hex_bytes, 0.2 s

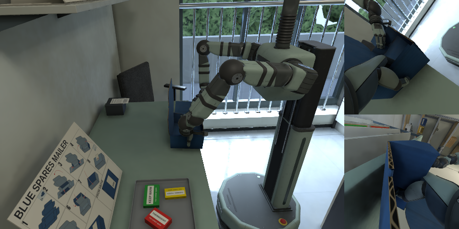R 49 653 1138, -82 57 -3, 3 0 -100, 0, tips 14 31 104, 18 41 105, 4 41 104, -8 39 101. L 67 667 908, 0 100 0, -6 0 -100, 10, tips 13 -29 102, 18 -50 103, 4 -53 103, -11 -53 102. Base. Camera 693, -1 48 88, 100 2 0

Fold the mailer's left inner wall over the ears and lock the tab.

800800800800800800FFF8008008008008008008008008007F683480E7FF81D804800800800FEE8017DE8007F58377F38008147FE800813800800800800
